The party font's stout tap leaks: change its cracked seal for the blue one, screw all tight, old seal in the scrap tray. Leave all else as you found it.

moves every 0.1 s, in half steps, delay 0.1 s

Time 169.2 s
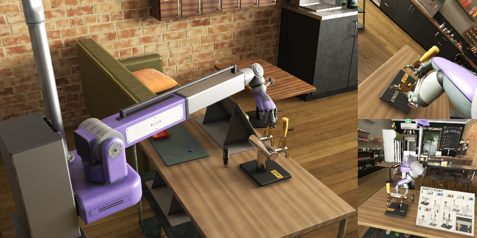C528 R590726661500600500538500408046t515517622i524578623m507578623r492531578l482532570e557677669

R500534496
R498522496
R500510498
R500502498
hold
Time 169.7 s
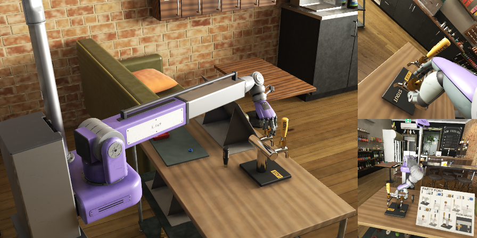C528 R590733661500600500538500408046t515517622i524578623m507578623r492531578l482532570e557682669

Rt500503500i500495500m500498500
Rt500506500i500491500m500494500
Rt500509500i500489500m500491500
Rt500511500i500491500m500490500
Rt500510500i500493499m500495500
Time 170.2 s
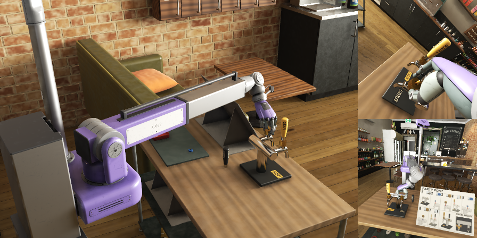C528 R590733661500600500538500408028t515525622i524567623m507569623r492531578l482532570e557682669

Rt500498500m500494500
Rt501507498i499494499m500497499r500500499
Rt503521492i498488497m499491496r500499496l501499497
Rt504534485i498482495m499486493l501499496
Rt505536483i497481494m499486493r500499496l502499496
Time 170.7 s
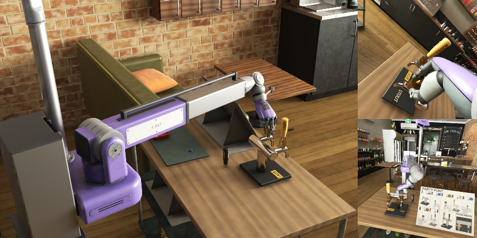C528 R590733661500600500538500408023t515526622i524564623m506564622r492531577l482532569e557682668

Ri497480494m499485494r500499496l502500496
Rr500499496l501500496
Rr500499496l501499496
Rr500499496l501499496
Rt505533485m500487494r500499496l501500496
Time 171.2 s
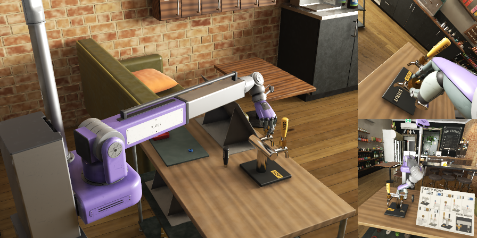C528 R590733661500600500538500408021t514527622i525563623m505563622r492529571l484530561e557682669

Rt505530487i496482495m500488495r500499496l500500497
Rt505528488i496483495m500490495r500499496
R500498496500498500500t505526490i497484496m500491496r500500496l500500498
R498498496500490500500t504519494i498489497m501495498
R498496498500480500500r500500497
R498496498500472500500t503521493r500500497
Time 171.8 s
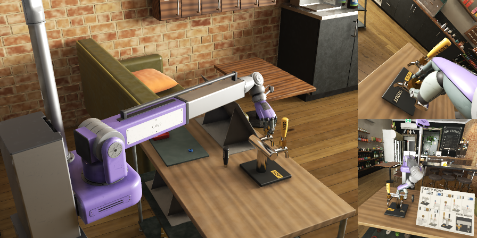C528 R590733661500600500543500410022t515526622i524563623m506563622r492528565l483531556e555682667

R498498498500466500500t503524491i498487496m500493497
R498498498502462500500t503527490i498486496m499492497
R500498498502460500500t503528489i497484495m499491496
R500496498500456500500
R498496496500456498500t502525491i498484496
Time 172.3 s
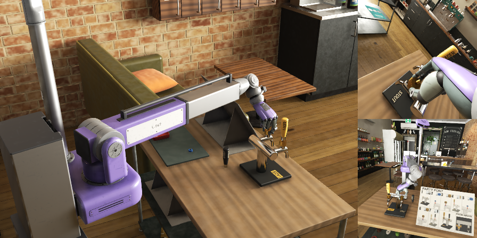C528 R590733661499600500570500428022t516527622i523564623m506563622r492528564l483531556e548682661

R498496496502458498500t502527489i498483495
R498498496502458500500t502530487i498480494m500489495
R498498496500466500500t503533485i497479493m500487494
Rt503534484i496478493m500486494
Rt504534484
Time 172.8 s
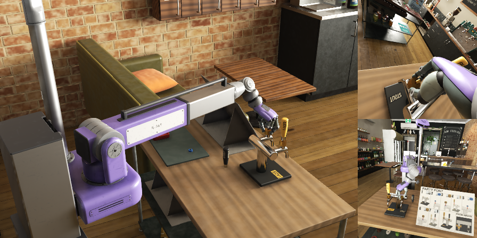C528 R590733661500600499590500456021t515528622i526564623m506563622r492528564l483531556e544682654

hold
Rt503526489i497481494m499490496
R500498498502494500500t502520493i498486496m499493497
R500498498502468500500t501507498i499495499m500498499r500500499
R498498498500436502500t500501500i499500500m501500500r500500501
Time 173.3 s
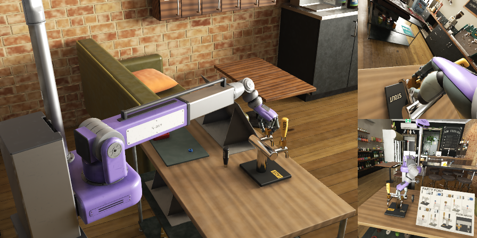C528 R590733661500600500594500466022t514527622i525564623m506564622r492528564l483531556e543682651

R498498498500410502500t500501500i499500500r499500500
R498498498502396500500t500504499i498497499m499500500r499503513l499501513
R498498496502388500500t501513497i498492498m499496498r499503511
R498496496502386500500t502520494i498487497m499491497r500501503l500501506
R500496496504386500500t502521493i498484497m500489496r500499496l501500497
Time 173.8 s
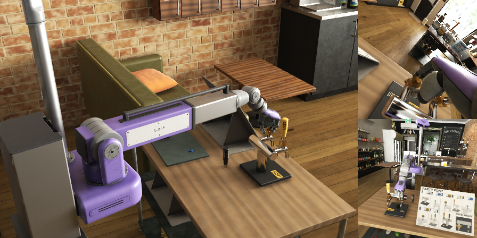C528 R590733661499600498584501555022t515530622i524567623m506566622r492531575l482531567e547682630

R500496498504388500500
R498496498502386502500r500499496l501500496
R498496498502388502500t502519493i498487497r500499496l501500496
R498496496502398502500t502516495i498489498m499491497r500499496
R498496496502418502500t503514496i498490498m499493498r500499496l501500497
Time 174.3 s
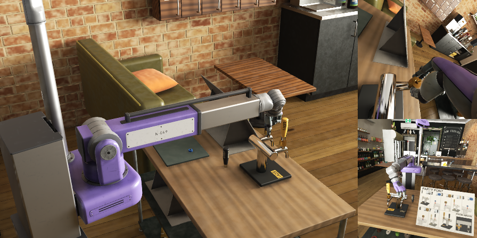C528 R590733661501600499508501600021t514529622i525566623m506565623r492529569l483531560e566682623

R498496496502450502500t503512496i498491498m500494498r500500496
Rt503511497i499492498
R498496494500496502500t502509497i499493498m500495498r500500497l500500499
Ri499493499
Rt502508498m500495498r500501498
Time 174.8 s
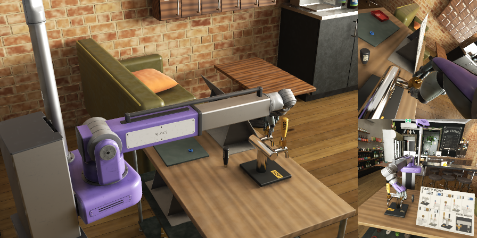C528 R590733661501600500478500598022t514529622i525567623m506566623r492528565l483531557e576682624

R498498498500500500500t502510497i498490498m500493497
hold
Rr499500498
Ri499491498m500494498
R500498498500500500500
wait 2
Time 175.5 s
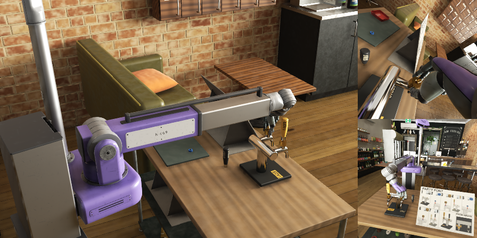C528 R590733661501600500478500598022t514529622i525566623m506565622r492529564l483531556e576682624

hold
R498496496500502502500t501508498i499494499m500496499r500500499
R498496494500508502500t500502500i500498500m500499500r500500499
R498496494500532502500t500499500i500501500m500500499r499500500l499500500
R498496496500560500500m500500499r499500500l499500500
R498496498500584500500t501499500i499500500m500500499r500500499l501500500
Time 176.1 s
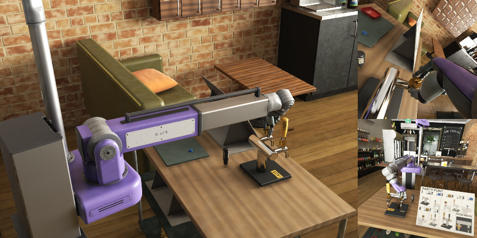C528 R590733661500600500501500600025t514528622i525568624m506568623r491529564l482531556e571682623

R498498498500600500500t501498500i499500500r501500500l501500500
R498498498500608498500t500496500i500503499m500502500
R498498498500612498500t500495500i500506499m500506500r500500503l500500505
R498496498500610498500i499505499r499501509
R498496500500608498500t501499500i499502500m500503501l500501507
